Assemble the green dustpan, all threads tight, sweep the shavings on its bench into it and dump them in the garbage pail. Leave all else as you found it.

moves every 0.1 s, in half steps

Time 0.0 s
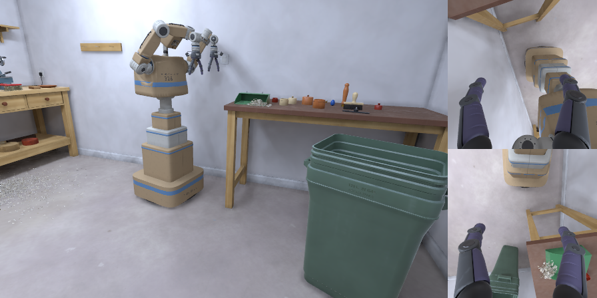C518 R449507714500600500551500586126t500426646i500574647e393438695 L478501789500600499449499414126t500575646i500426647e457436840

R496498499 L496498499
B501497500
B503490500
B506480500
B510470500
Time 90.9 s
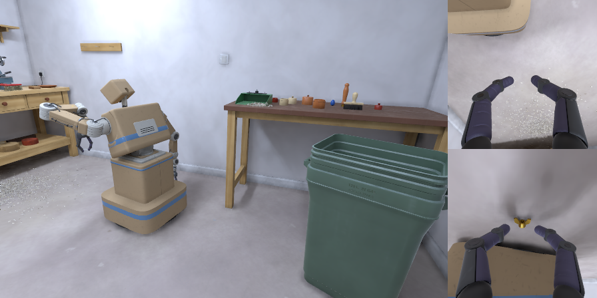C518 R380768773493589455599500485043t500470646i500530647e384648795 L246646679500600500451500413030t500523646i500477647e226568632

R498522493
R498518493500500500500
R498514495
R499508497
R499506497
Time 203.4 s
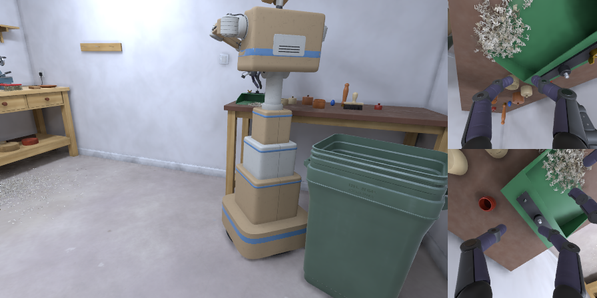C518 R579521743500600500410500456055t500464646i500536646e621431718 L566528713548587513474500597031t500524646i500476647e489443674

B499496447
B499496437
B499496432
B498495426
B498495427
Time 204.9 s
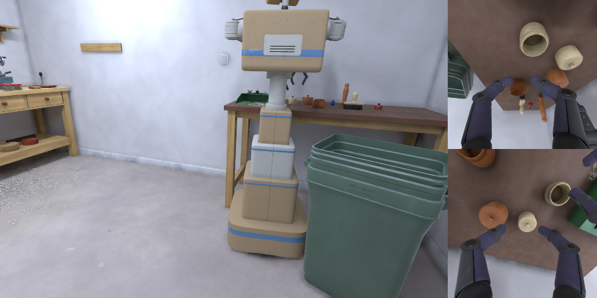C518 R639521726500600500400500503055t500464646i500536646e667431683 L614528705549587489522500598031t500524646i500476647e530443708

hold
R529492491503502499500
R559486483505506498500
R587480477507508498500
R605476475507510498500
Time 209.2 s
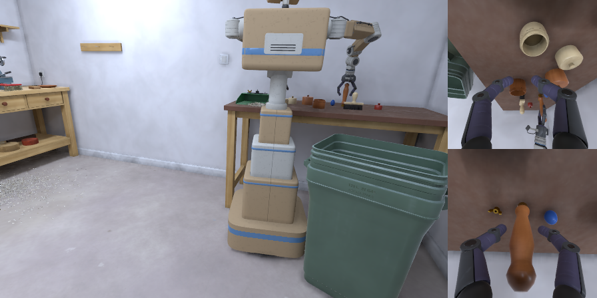C518 R724538710508597523405500532055t500464646i500536646e714442645 L614528705549587489522500598031t500524646i500476647e530442708

hold
Rt500505500i500495500
R499496497
Rt500505500i500495500
Rt500505500i500495500
Rt500505500i500495500
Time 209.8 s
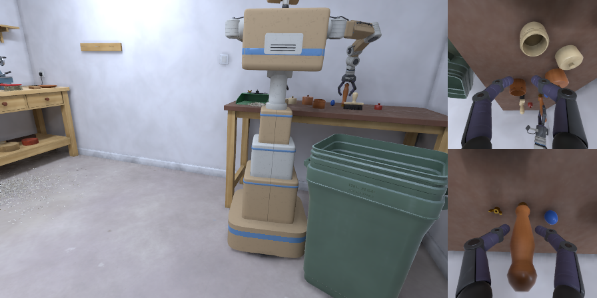C518 R724538710508597523405500532042t500471646i500529647e714442645 L614528705549587489522500598031t500524646i500476647e530442708

Rt500505500i500495500
Rt500505500i500495500
Rt500505500i500495500
Rt500504500i500495500
Rt500504500i500495500
Rt500501500i500499500
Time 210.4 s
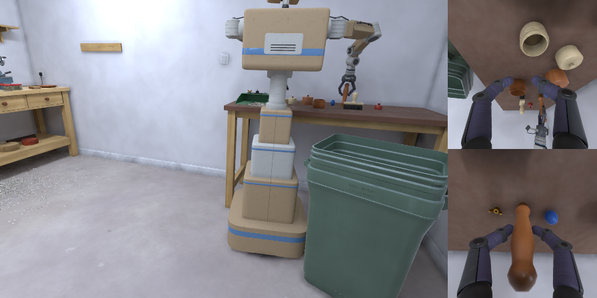C518 R724538709508597523405500532028t500478646i500522647e714442645 L614528705549587489522500598031t500524646i500476647e530442708

Rt500511496i500484494
Rt500521491i500469486
Rt500528486i500460478
R498492499500498500500
R496466499t500527487i500461478
R495436496500494500500
R486412493500486500500
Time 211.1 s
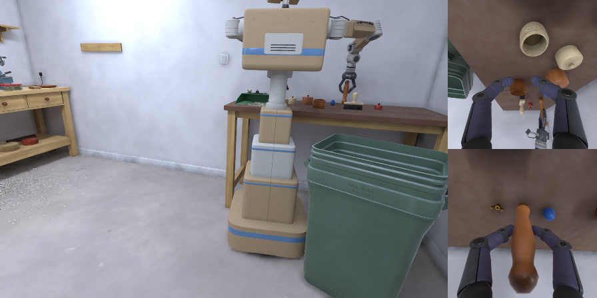C518 R724531710507597523405500530025t500480645i500521646e715439644 L614528705549587489522500598031t500524646i500476647e530442708

R469406485498478499500
R437434468498476499500
R408472455497476501500
R393492454497476501500
R388496463497476501500
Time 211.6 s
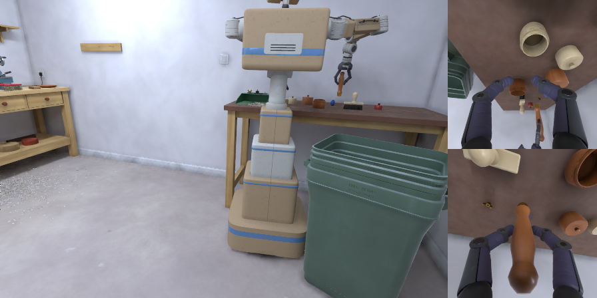C518 R707518701503597523400500509025t500480645i500521646e718434635 L614528705549587489522500598031t500524646i500476647e530442708

R383496482497476501500
R385498505497478501500
R385498522499478502500e467482573
R385496530499476502500
R386496533499478502500
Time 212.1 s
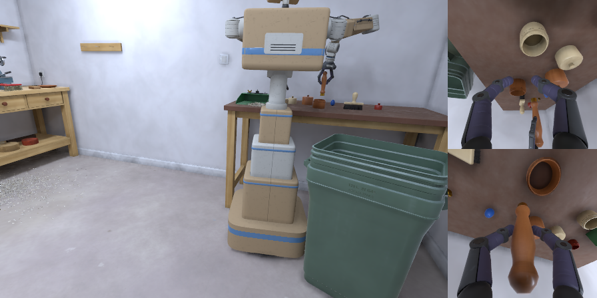C518 R676518703498597522401501487025t500480645i500521646e710431651 L614528705549587489522500598031t500524646i500476647e530442708

R388498531501478503500
R390496532501478503500
R390498532502478501500e431494573
R399516531502476501500e432504564
R414536526502474501500
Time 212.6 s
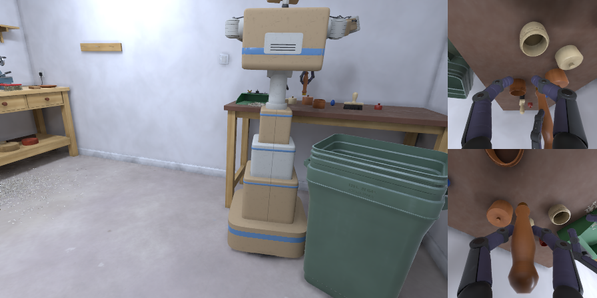C518 R646520712492597522406500467025t500480645i500521646e692430670 L614528705549587489522500598031t500524646i500476647e530442707

R450544514502480501500
R482542502502488501500
R499528497502494501500
R501514496502496501500
R500506496
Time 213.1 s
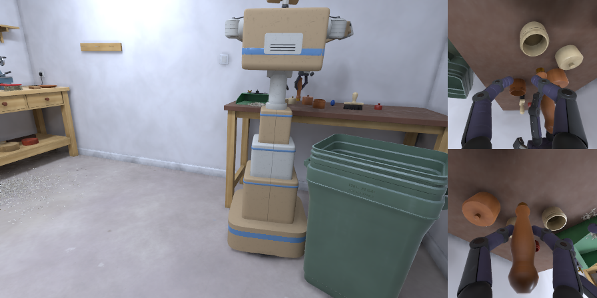C518 R640530714490597521410500456025t500480645i500521646e688437675 L614528705549587490522500598031t500524646i500476647e530442707

hold
hold
hold
R498506499
R498516499
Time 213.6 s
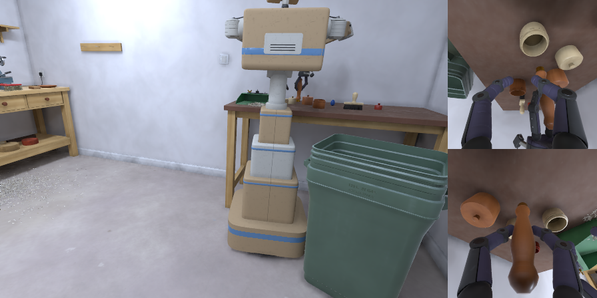C518 R640532714490597522410500456025t500480645i500521646e688438675 L614528705549587489522500598031t500524646i500476647e530442707

R498522499499500502500
R499520497
R499516497
R499512497
R498506499
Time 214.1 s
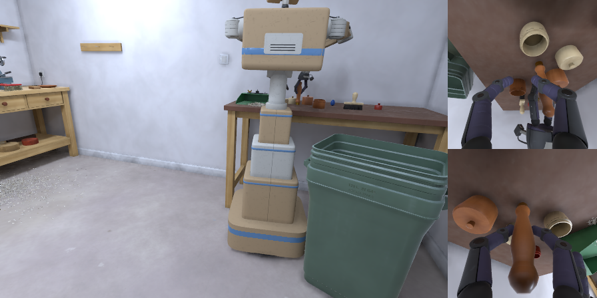C518 R640537714489597521410499456025t500480645i500521646e688442675 L614528705549587489522500598031t500524646i500476647e530442707

R499502497
R497500497
hold
hold
R499498497
hold
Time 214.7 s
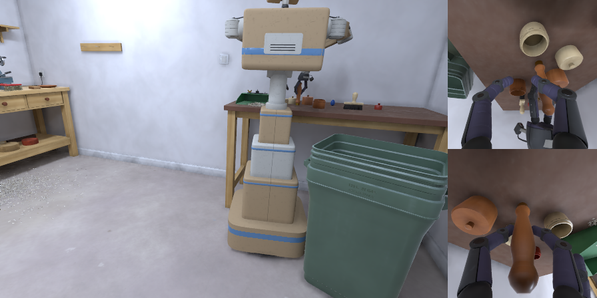C518 R640538714489597521410499456025t500480645i500521646e688443675 L614528705549587489522500598031t500524646i500476647e530442707

hold
Rt500520491i500468485
Rt500507498i500488497
Rt500499500i500501500
Rt500497500i500503500
Rt500496500i500505500
Rt500488500i500512500
Ri500510500
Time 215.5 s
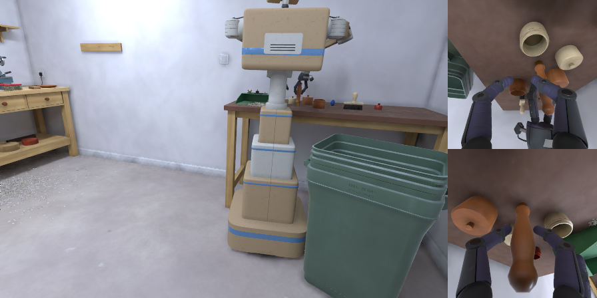C518 R640538714489597521410499456043t500470645i500530646e688443675 L614528705549587489522500598031t500524646i500476647e530442707

Ri500507500
hold
Rt500499501
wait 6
R496492499
R496466499
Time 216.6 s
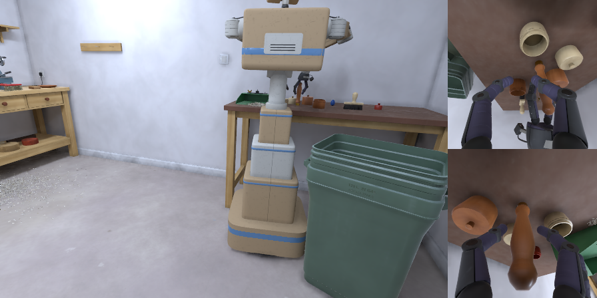C518 R640537714489597521410499456052t500465646i500534646e688442675 L614528705549587489522500598031t500524646i500476647e530442707

R499434497
R499402497e503436491
R497388497e500426487
R496404499
R496436499
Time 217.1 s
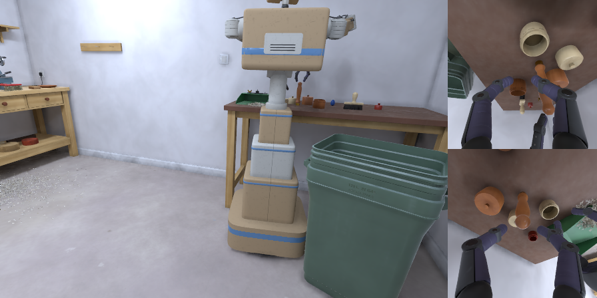C518 R640513714489597522410499456052t500465646i500534646e690427672 L614528705549587489522500598031t500524646i500476647e530442707

R498462499
R498478499
R496488499
hold
hold
hold
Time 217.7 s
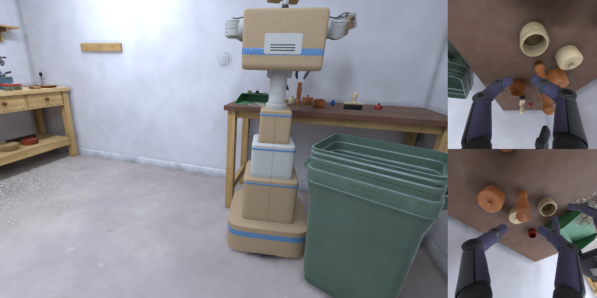C518 R640509714489597521410499456052t500465646i500534646e690424671 L614528705549587489522500598031t500524646i500476647e530442707

R512474496500492494500t500511500i500489500
R532454495499484487500t500508498i500490498
R563464491497478484500t500504500i500497500
R594486488496476482500t500504500i500496500
R611496488496476482500t500511498i500486497e537492463
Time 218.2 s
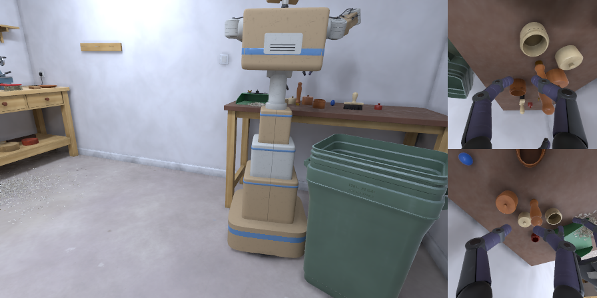C518 R654503713497598519418508443037t500473646i500527646e694420665 L614528705549587489522500598031t500524646i500476647e530442707

R614498486496474482500t500504500i500497500
R609496487496474482500t500508498i500489497
R609496487494476481500t500496501i500505502
R611496488494474481500i500504502
R611496488494474481500e518498475
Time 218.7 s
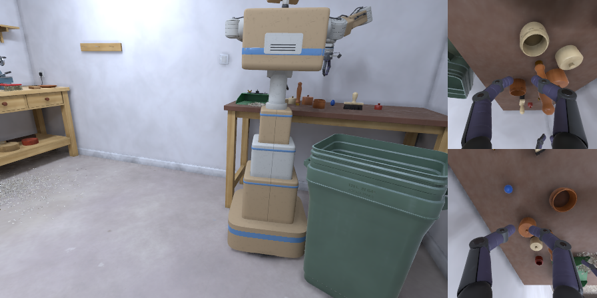C518 R686503710508599515437517424026t500478645i500520646e704419655 L614528705549587489522500598031t500524646i500476647e530442707

R609498487494474481500
R609496489492474480500
R611496488492476482500
R613496488490476481500
R609498487490474481500
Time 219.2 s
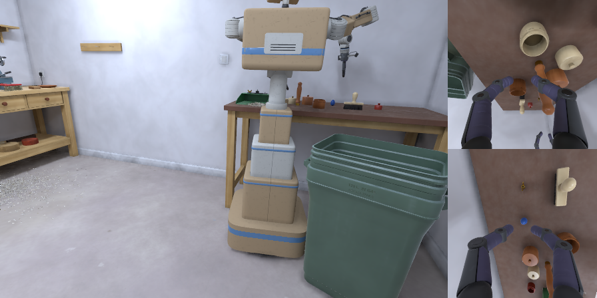C518 R718503708520597511459519411030t500476646i500523647e708420649 L614528705549587490522500598031t500524646i500476647e530442707

R607502488490472481500
R595526490489472479500
R576556492487470478500e502550522
R542586496486470480500e504572525
R514608497485472482500e498582529
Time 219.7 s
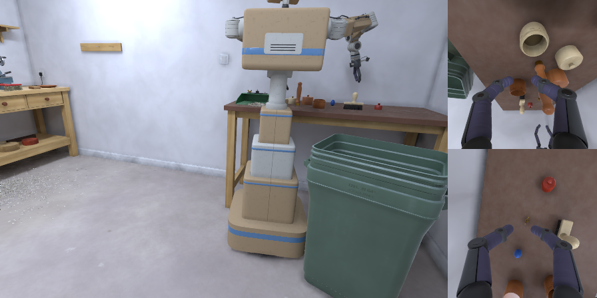C518 R741515706534594506487511401030t500476646i500523647e709430652 L614528705549587490522500598031t500524646i500476647e530442708

R498612499487476483500e490582533
R492610499488476485500e484586532 Le504502501
R492586499490482488500e481570527
R492558497495488492500e484548522
R494532500498492495500
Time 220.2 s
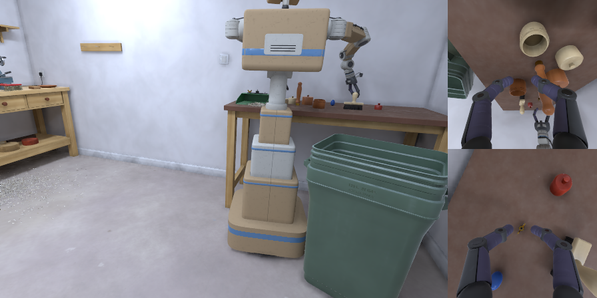C518 R742541706544589503506501400030t500476646i500523647e706448658 L614528705549587489522500598031t500524646i500476647e530442708

R494514498499496497500
R494506498
hold
hold
hold
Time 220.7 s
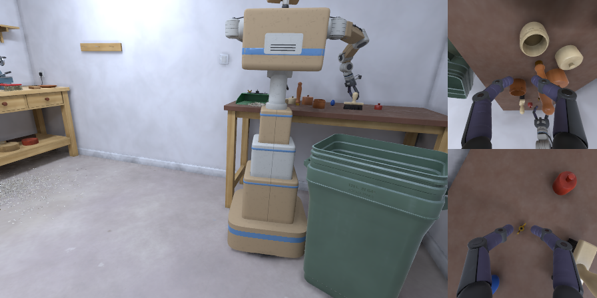C518 R741543706545589504508500400030t500476646i500523647e705450659 L614528705549587489522500598031t500524646i500476647e530442708

R498506499500514500500
R497518501500528500500
R495532502500536500500
R496540500500538500500
R494538498500526500500
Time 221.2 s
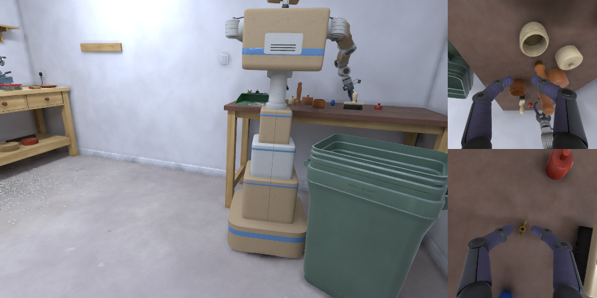C518 R741552707544589491481499402030t500476646i500523647e693460669 L614528705549587489522500598031t500524646i500476647e530442708

R494526498501510498500e430558528
R497516497e450546514
R498508495e468534505
R496504492e483522500
R496500492
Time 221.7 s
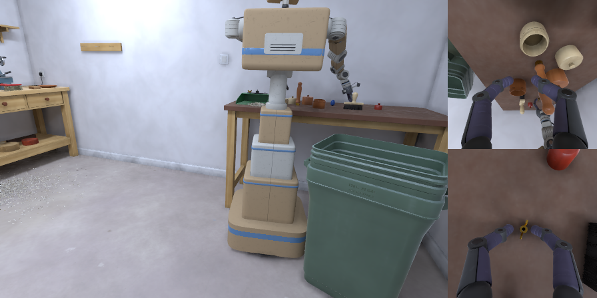C518 R741557707544589490479500402030t500476646i500523647e681471673 L614528705549587490522500598031t500524646i500476647e530442708

R496498494
hold
hold
R495498490t500504500i500495500e509492499
R493498489e516486497
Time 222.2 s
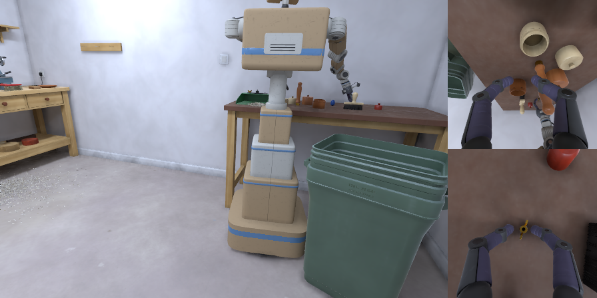C518 R741557707545589490479500402027t500478646i500522647e682471673 L614528705549587489522500598031t500524646i500476647e530442707

Ri500495500e511490498
R495498492t500504500i500495500
R495498492502500501500t500504500i500495500
Rt500504500i500495500
R496498494t500504500i500495500
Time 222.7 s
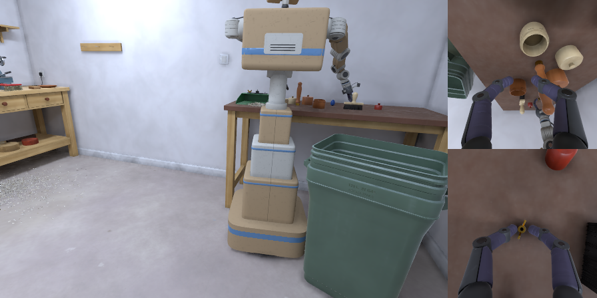C518 R741557706544589490479500402018t500483646i500518647e685468672 L614528705549587489522500598031t500524646i500476647e530442707

Rt500504500i500495500
Rt500504500i500495500
Rt500504500i500494500
Rt500504500
Rt500501500i500496499
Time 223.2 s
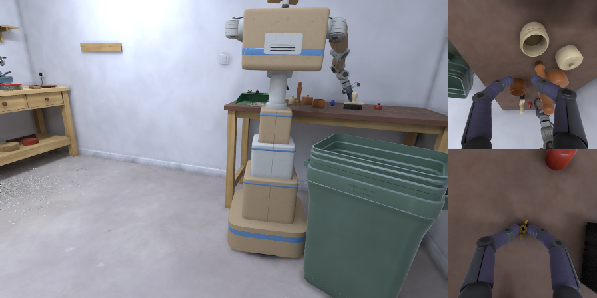C518 R741557706544589490479500402011t500488646i500515647e685468672 L614528705549587489522500598031t500524646i500476647e530442707

Rt500505498i500490496e484516503
R498492495t500508496i500484493
R496456492500502500500t500510495i500483492
R496412492t500509496i500486494
R493400495t500508497i500488496
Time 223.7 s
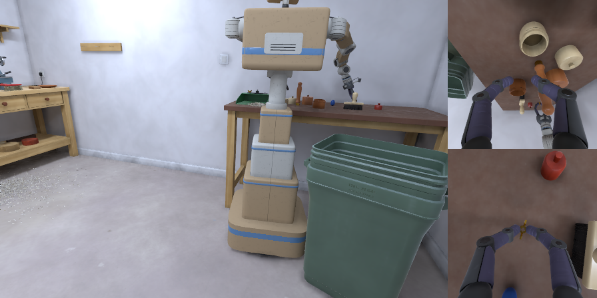C518 R741546707544589490478500402008t500489646i500513646e692458670 L614528705549587489522500598031t500524646i500476647e530442707

R494420493500498500500t500509497i500486495
R496446494t500510496i500485494
R498466495t500509496i500486494
R497480497t500505498i500491497
Rt500504498i500493497
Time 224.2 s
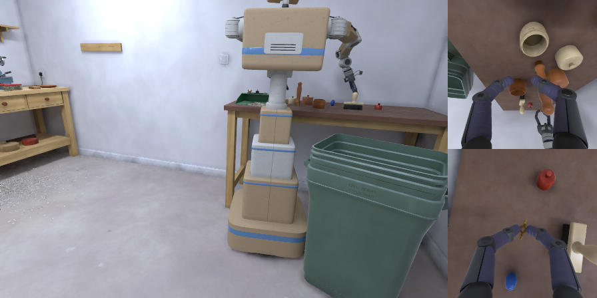C518 R741536706544589490479500402009t500488646i500514647e698448667 L614528705549587489522500598031t500524646i500476647e530442708

hold
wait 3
R496496494
hold
hold
hold
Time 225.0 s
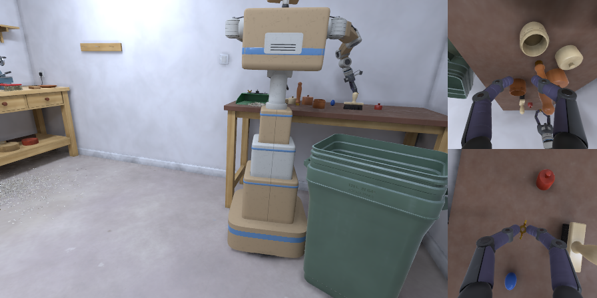C518 R741536706544589490479500402009t500488646i500514646e698448667 L614528705549587489522500598031t500524646i500476647e530442708

B500500504
B499502515
B499504531
B498506546
B497508557
